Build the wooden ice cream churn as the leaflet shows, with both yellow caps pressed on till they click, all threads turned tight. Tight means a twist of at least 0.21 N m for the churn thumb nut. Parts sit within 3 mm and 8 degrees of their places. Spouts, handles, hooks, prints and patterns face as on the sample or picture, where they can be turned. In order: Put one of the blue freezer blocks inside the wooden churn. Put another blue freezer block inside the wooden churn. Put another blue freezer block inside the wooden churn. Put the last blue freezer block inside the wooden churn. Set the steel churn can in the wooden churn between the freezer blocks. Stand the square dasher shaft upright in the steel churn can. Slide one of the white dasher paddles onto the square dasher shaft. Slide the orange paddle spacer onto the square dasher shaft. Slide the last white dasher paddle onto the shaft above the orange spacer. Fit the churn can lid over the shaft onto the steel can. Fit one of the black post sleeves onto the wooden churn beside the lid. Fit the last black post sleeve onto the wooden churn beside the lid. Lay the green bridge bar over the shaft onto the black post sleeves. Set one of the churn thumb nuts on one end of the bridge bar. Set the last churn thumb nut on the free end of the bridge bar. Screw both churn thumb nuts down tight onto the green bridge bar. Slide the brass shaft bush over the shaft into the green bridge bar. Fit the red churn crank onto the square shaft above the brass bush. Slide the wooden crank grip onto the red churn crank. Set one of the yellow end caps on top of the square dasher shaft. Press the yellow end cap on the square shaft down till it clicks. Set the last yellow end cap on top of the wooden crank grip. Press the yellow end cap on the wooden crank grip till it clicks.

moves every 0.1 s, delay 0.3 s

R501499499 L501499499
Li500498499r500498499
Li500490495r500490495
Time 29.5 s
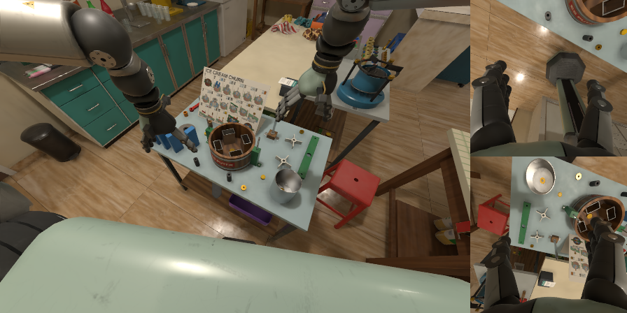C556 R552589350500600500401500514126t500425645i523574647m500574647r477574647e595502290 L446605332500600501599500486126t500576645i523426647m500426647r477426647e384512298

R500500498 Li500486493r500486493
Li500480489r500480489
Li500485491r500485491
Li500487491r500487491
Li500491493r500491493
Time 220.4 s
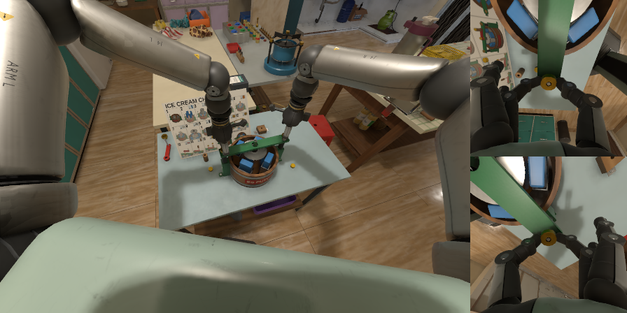C556 R553633369500600500536500593020t500480644i523578645m500518646r477578645e592541309 L486632350500600501529501404020t500520644i523422645m500483646r477422645e429519326

hold
L500497499
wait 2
Rt500511496m500483493 Lt500487495m500519492
R500499498500499500500t500504499m500494498 L501497499500499500500t500496499m500507498
R500499498500497500500t500499500m500500501 L500497499500497500500t500501500m500499500
R500499499500493500500m500501500 L500498499500493500500
R500500499500484500500t500499500 L500498499500485500500t500500499
R499500499500475500500t500499500m500500499 L500499499500475500500t500500499m500500499
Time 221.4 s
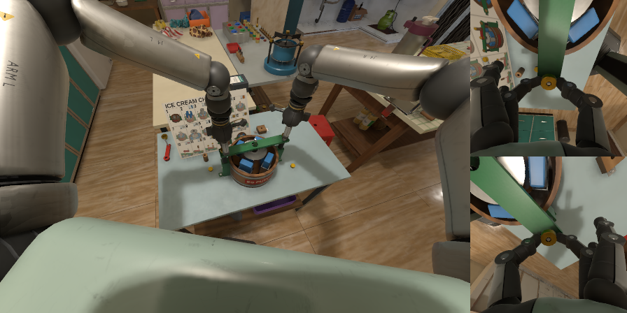C556 R553633369500600500535500594021t500480644i523578645m500518646r477578645e592541309 L486632350500600501530501405021t500521644i523422645m500482646r477422645e429519326

R499499499500463500500t500497500m500502500e494491501 L499500498500463500500t500502500i500498499m500497500r500498499
R499499499500453500500t500494500i500508496m500505500r500508496 L499500498500453500500t500504500m500496500
R499498499500448500500t500494500i500514492m500505500r500516491 L499500498499448500500t500503500m500496500
R500499498500448500500t500497500i500518489m500503500r500517490e493489500 L499500498499447500500i500496498r500496499
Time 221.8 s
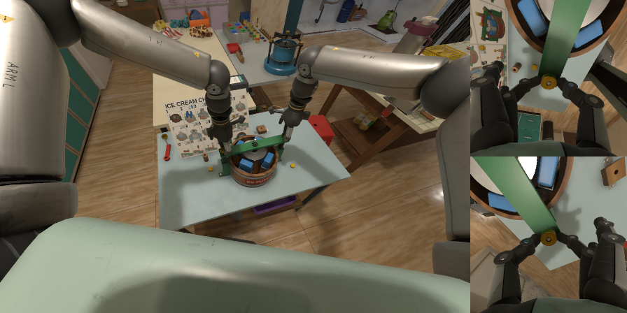C556 R553633369500600500513500599025t500478645i523578645m500520647r477578645e591540310 L486632350500600501551501414025t500523644i523422645m500480646r477422645e427520326

R500498498500447500500i500515489r500515490 L499499498500447501500t500501500i500487493m500499500r500489494
R500498498500447499500t500501500i500510492r500510492 L499499498500448501500i500483490r500486492
R500499499501447500500i500506495r500507494 L500499498500447500500i500484490r500487491e499511503
R500499499500448500500i500504497e495496501 L500500498500447500500i500490492r500489492
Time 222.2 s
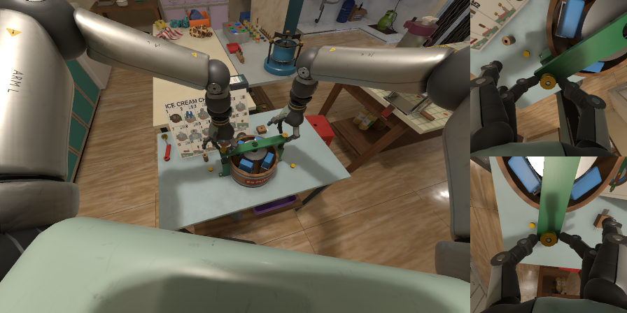C556 R553634369500600500442500581035t500473645i523591638m500525647r477591638e589535309 L486632350501600500596499472032t500525644i523420644m500476646r477420644e424525328

R500499498500448500500i500503498r500503498e496501502 L500500498500448500500i500493494r500492494
R500499498500448500500e497500501 L501499499500448500500
R500499499500448499500e498502501 L501499498500448501500r500496497
R500499499501448499500 L500499498500448501500i500498499r500497498e502502501
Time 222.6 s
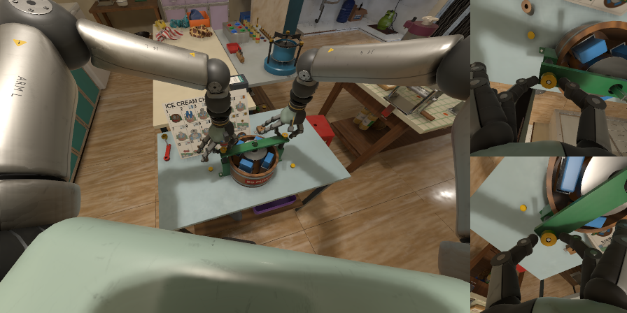C556 R553633369500600500401500514034t500473645i523602630m500525647r477601630e587531309 L486632350500600500587500550032t500526644i523402633m500475646r477405635e422530329

R500500498500448500500e498502501 L500500499500448500500e503499500
R500499498500448500500e500506502 L500499499500448500500r500499499
R501499498500447500500e499504502 L501499499500447500500e502502501
R501499499500447499500e498502501 L501499499500447500500e503499501
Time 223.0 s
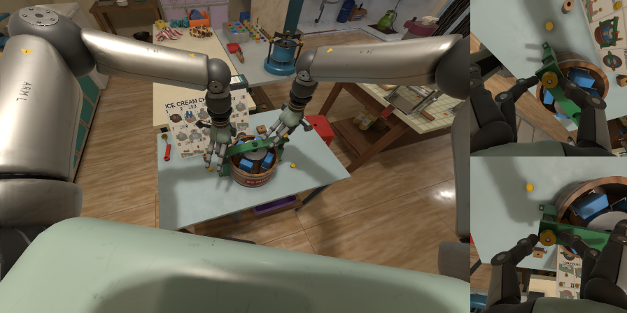C556 R553633368500600500421500439034t500473645i523602630m500525647r477603629e587530308 L486632349500600501525499597032t500526644i523398629m500475646r477398630e421533329

R500499499500448499500e498502501 L500499499500448500500
R500499499500448500500 L500499499500448500500e503502501
R500499499500447500500e498502501 L500500499499447500500t500501500e504499500
R500499499501448500500 L500499499500448500500
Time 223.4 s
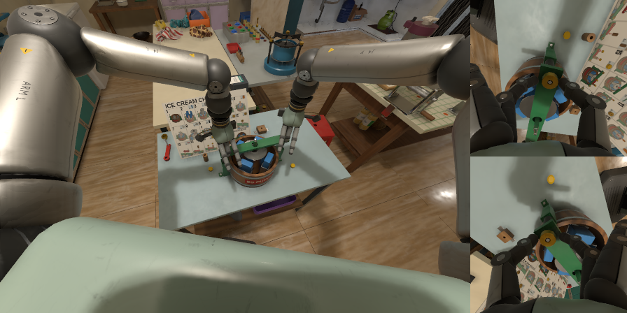C556 R553633368500600500489500401034t500473645i523602630m500525647r477603629e588530309 L486632350500600501448499585032t500526644i523397629m500475646r477398629e421533329

R501500498500447500500e498503502 L500499499500447501500e502502501
R500498499500447499500e498503502 L500499499500447500500e504497500
R500500499500448499500e498504502 L500499500500448500500
R500499499500450500500e498504502 L499499499500450500500e502499500
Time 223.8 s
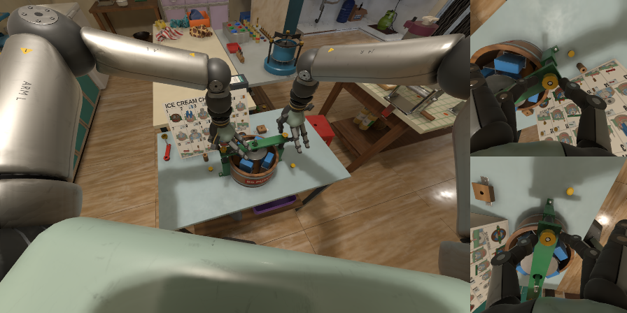C556 R553633368500600500563500422034t500473645i523602630m500525647r477603629e587530308 L486632350500600501403500523033t500526644i523397629m500475646r477397629e421534330

R500499499500460500500 L499499499500460500500
R500499499500472500500 L500499499500472500500e502499500
R500498499500486500500 L500499499500486500500
R500499499 L500499499500496500500
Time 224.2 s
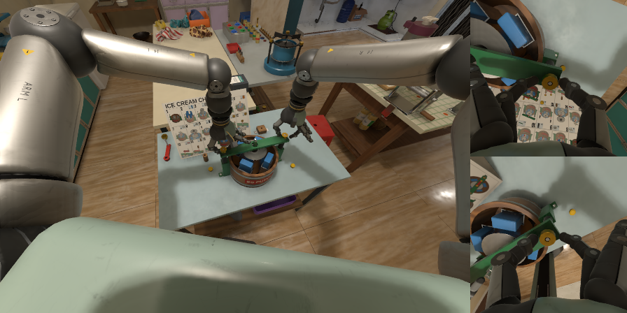C556 R553633369500600500599500489034t500473645i523602630m500525647r477603629e588531309 L486632350500600501415501447033t500527644i523397629m500475646r477397629e421533330

hold
R500500499500500500500
hold
hold
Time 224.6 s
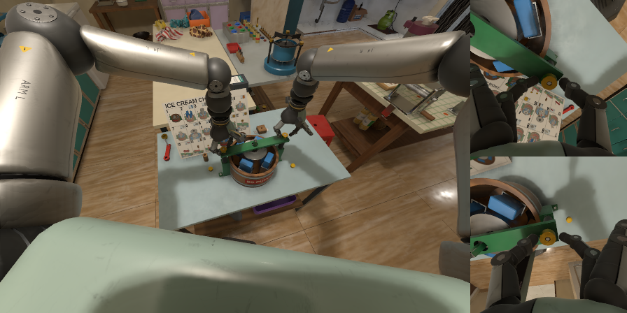C556 R553633369500600500599500515034t500473645i523602630m500525647r477603629e587529309 L486632350500600501432501427033t500527644i523397629m500475646r477397629e422532329

hold
L500500498
hold
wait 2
Rt500503500m500496500 Lt500498500m500503500
